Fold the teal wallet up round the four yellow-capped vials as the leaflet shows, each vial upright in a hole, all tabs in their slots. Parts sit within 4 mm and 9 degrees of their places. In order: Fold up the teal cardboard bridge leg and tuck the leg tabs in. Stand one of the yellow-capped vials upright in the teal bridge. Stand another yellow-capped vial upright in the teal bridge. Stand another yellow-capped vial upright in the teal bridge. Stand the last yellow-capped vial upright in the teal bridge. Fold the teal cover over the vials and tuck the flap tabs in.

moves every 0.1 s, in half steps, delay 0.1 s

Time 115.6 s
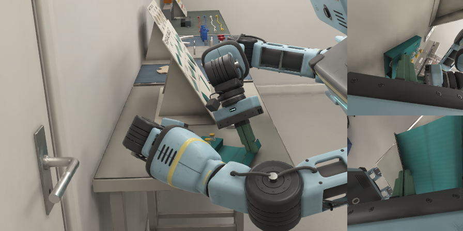C520 R543621512532586461419547536001e548578607 L505617515548548573527412539000e537603427

R499506502490500475500
R492482503490500475500
R482456508490500475500
R466448515492500482500
R452454522495500488500
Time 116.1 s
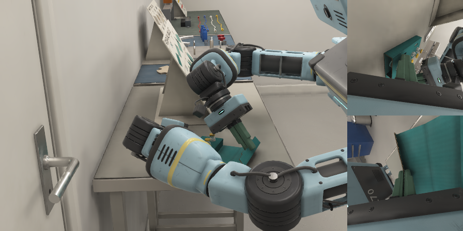C520 R541618512551572453432567530001e548584607 L505617515548548573527412539000e537603427

R442468526495500490500e495490490
R439480527495500490500
R454474519
R471460512498502499500
R475456510 L501520498
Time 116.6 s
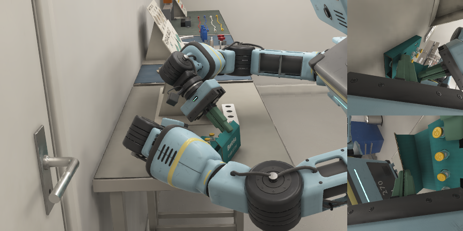C520 R529610518557565450439574527001e546582604 L505617515548548573527412539000e537603427

R470462513
R478476510
R495490503
R517508493500502503500
R533520484502502507500
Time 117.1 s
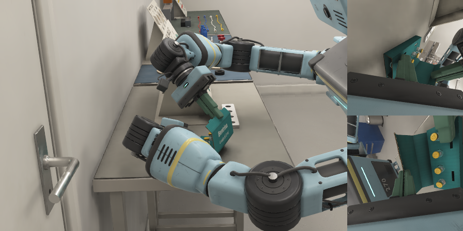C520 R524601521557565450439574527001e545579602 L505617515548548574527412539000e537603427

R541526480503500508500
R537528482503500505500
R523520489502500504500
R507510495502500501500
hold
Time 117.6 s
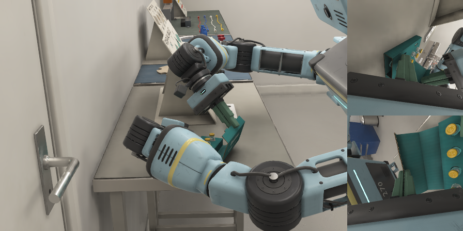C520 R533607517553570452434570529001e547580606 L505617515548548574527412539000e537603427

hold
R498502499505500510510
R498500499510500522521e506468505
R498496499512500526500
R499494502513500525513
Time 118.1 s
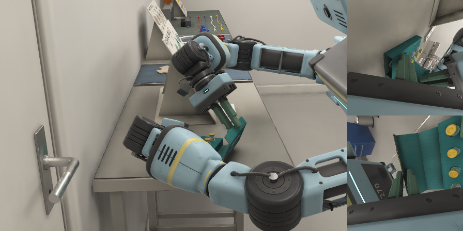C520 R533607516547575454429563531018e548577606 L505617515548548574527412539000e538603427

R499500502513500527500 L498510499
R498504499513500530509 L498500499
R500506497513500530500 L498490499
R500508500515500529509 L496482499
R497514503515500529500 L484484510
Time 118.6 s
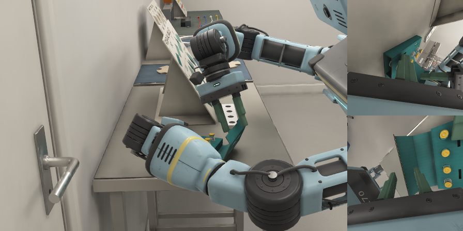C520 R533607516525590464416538538040e549569606 L505617515548549573527413541000e537602427

R495518503513500530509 L471498517499502502500
R490522505513500530500 L477510514
R489522504513500530508 L492520503
R488522505513500530500e504476493 L498528499
R485520508513500530508 L501528498
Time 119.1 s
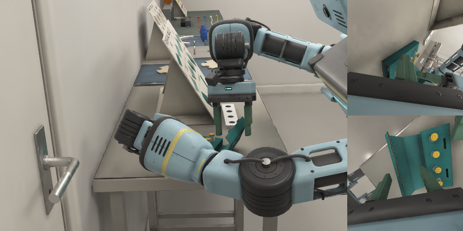C520 R531612517498597476409508541066e550563605 L500617518548550572528413541000e536600434

R482520508513500530500 L503524497
R479522508515500532506 L505524497
R476516509515500532500
R478508510513500530506
R478508510513500530500
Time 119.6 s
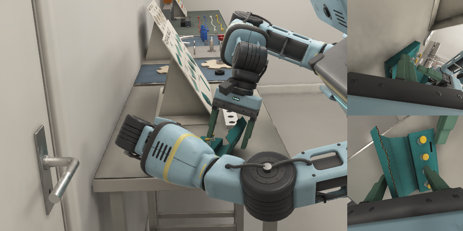C520 R526617519470595489411476539080e550558602 L500618517548548573528413539000e536601433

R476506509513502527500
R478502510 L505524497
R481498510500500503500e506494505
R481494510498500496500
R475488510498500496500
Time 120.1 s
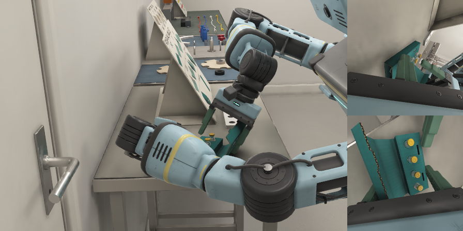C520 R521618522453588496417458537087e550556600 L501618517548548574528412539000e536601433

R471490512498500496500
R471492512
R478492510503502508500
R482492508508502518500
R489492504513500527500
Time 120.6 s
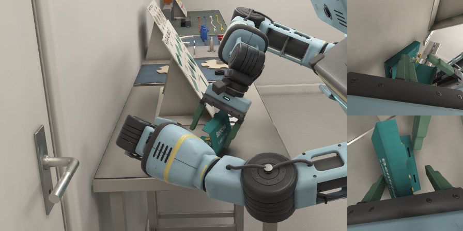C520 R516615524454589495417459537087e551556602 L501618517548548574528412539000e537601433

R493490502515500534500
R500492500516502536500
R501492498518502537500
R504492498518500537500
R504492498515500534500e494478449
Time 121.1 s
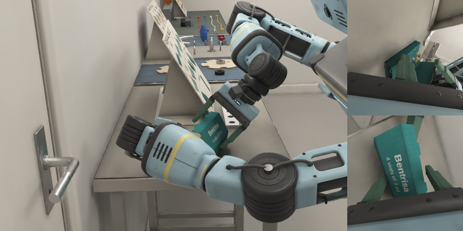C520 R516612524431572506432433530087e550551595 L501618517548548574528412539000e537601433

R501494498510500522500e496484465
hold
hold
hold
R493500505500498500500
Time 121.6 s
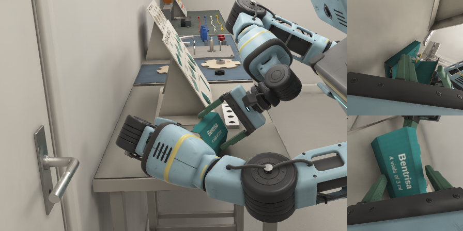C520 R517611523420559511444421524087e549548588 L501618517548548574528412539000e537601433

R489500506502496501500
R489502506502496501500
hold
hold
hold
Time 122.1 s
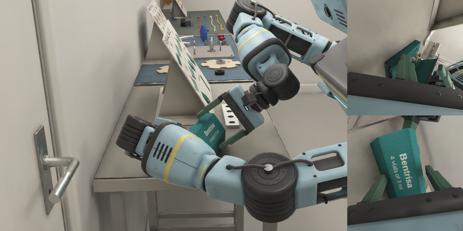C520 R516611524420559508443421523087e549549590 L501618517548548574528412539000e537601433

R495502503502500501494
hold
hold
R496500502
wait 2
R499504502500502500500
R503508500497502497500
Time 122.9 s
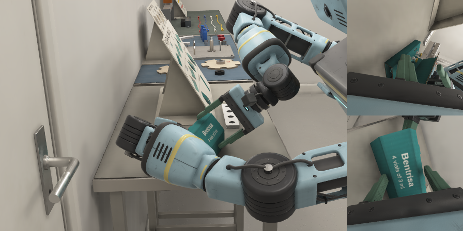C520 R516611524420559508444421523081e549549590 L501618517548548574528412539000e537601433

R501510498495500490500
R497510500493498483500
R497508500493500481500
R499508502495500482500
R500508500493500483500
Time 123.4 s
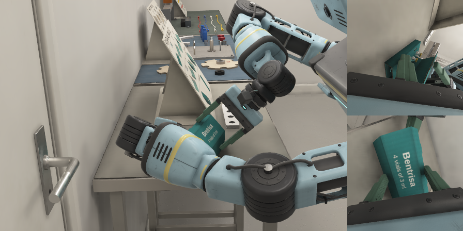C520 R517613524426568506436428526081e549551593 L501618517548548573528412539000e537601433

R500508500492500482496
R500508500493500483500
R501510498493500483496
R501510498493500483500e505502512
R501508498492500485493e505504512
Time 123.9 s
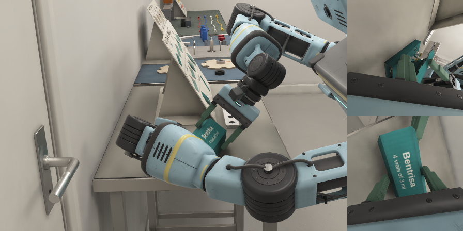C520 R517615524438578502426440530075e550553598 L501618517548548573528412539000e537601433

R503506497495500488500
R503506497
hold
hold
hold
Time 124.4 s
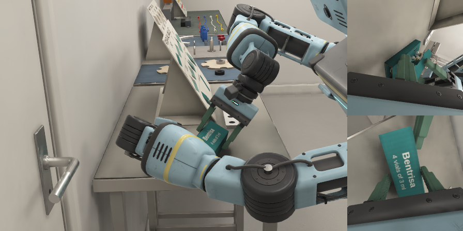C520 R518616524444583499421448533068e551554600 L501618517548548573528412539000e536601433

R500502500498500499493
hold
hold
hold
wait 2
R496504502496496486500
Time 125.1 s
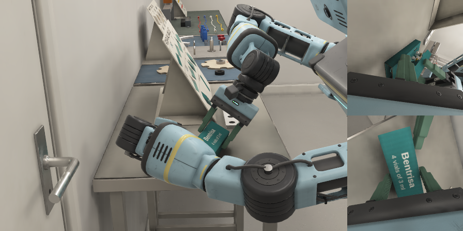C520 R518616524445583498421448533062e551554600 L501618517548548573528412539000e536601433

R493506505490494472500
R492506506488496471500
R490504505490500475500
R490504505492500479500
R489504504493500483494
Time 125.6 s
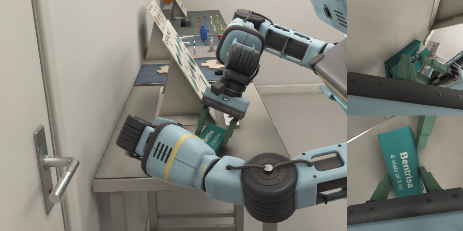C520 R517617524464593490411469534062e552558605 L501618517548548573528412539000e536601433

R492504503496500489500
R493502502498500496494
hold
R493500502502500501494
hold
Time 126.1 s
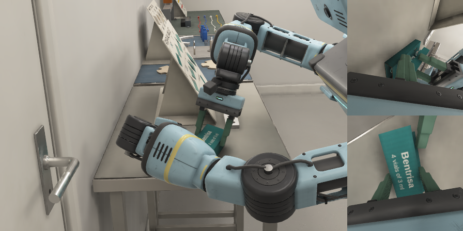C520 R517618524471595487409477535058e552560606 L501618517548548573528412539000e536601433

hold
R492504501496500486500
R492508501490500472500
R490506499490500478500e497510500
R493504499495500490504e500500500
R494502498498500496500
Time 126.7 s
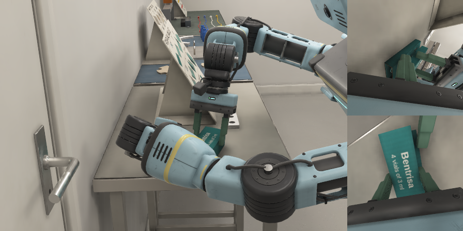C520 R516619525485597482407492535057e551563607 L501618517548548573528412539000e536601433

R493502499
R493502499498500499500
R493504499498500499500
R493508499497500495500
R494510498495500490500
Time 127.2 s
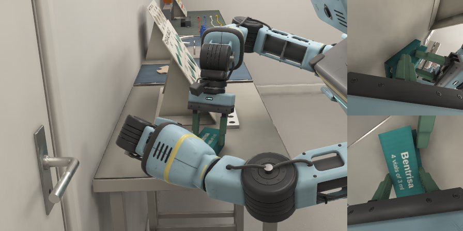C520 R516619525488597481406496535057e551564607 L501618517548548573528412539000e536601433

R496514499
R496514499
hold
R496512499
R496512499501500498500
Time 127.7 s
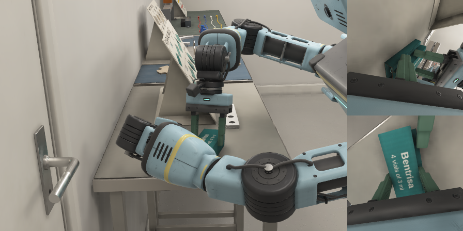C520 R516620525493597478406501535057e551565607 L501618517548548573528412539000e536601433

hold
hold
R497506500502500501492
R499502502502500501523 L502522501
R499500502 L500516500
R499492502 L497506500e499490502
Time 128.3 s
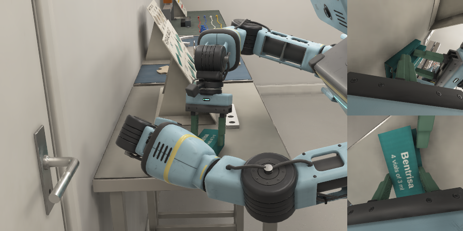C520 R516620525493597479406501535065e551565607 L501618517548548573528412540000e536601433

R500456500500500500500 L498492499e497482497
R500420503500500500530 L497474495497500500530
R507406517 L490446475
R512412532 L483432453
R513428533 L476432436
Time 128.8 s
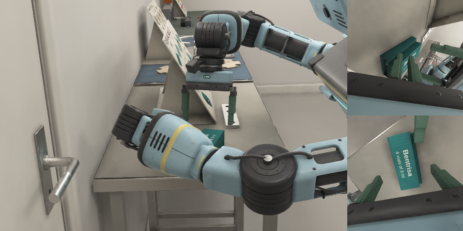C520 R516603527493597479406501535110e553559608 L500610513549550572528413541020e536597432

R510448525 L474442432
R504474514 L476454439
R500492506 L483468453
R500500500 L491484476
hold
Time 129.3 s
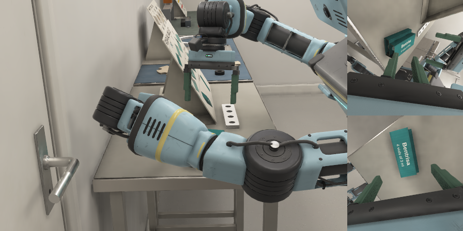C520 R518594532493597479406501535110e557555611 L494597498548550572528413541030e536588428

L502500501
hold
L500500500500498500500
hold
L500502500500500500500
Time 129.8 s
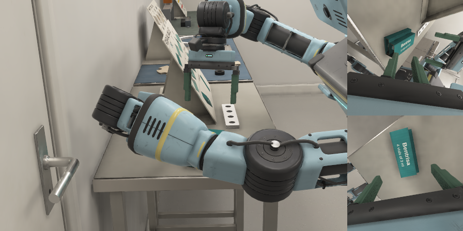C520 R518594532493597479406501535110e557555611 L494596498548550572528413541030e536588427

hold
hold
hold
hold
hold
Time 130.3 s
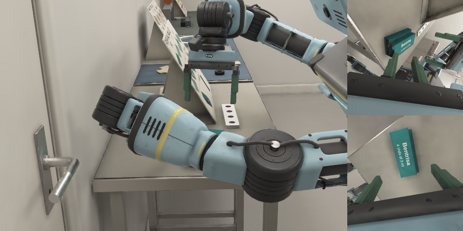C520 R518594532493597479406501535110e557555611 L494597498548550572528413541030e536588427

hold
hold
hold
hold
hold
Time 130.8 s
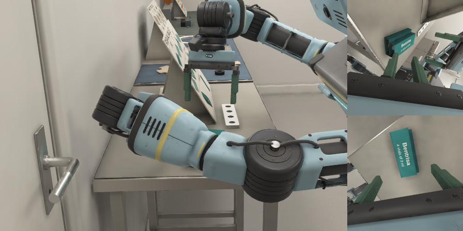C520 R518594532493597479406501535110e557555611 L494597498548550572528413541030e536588427

done
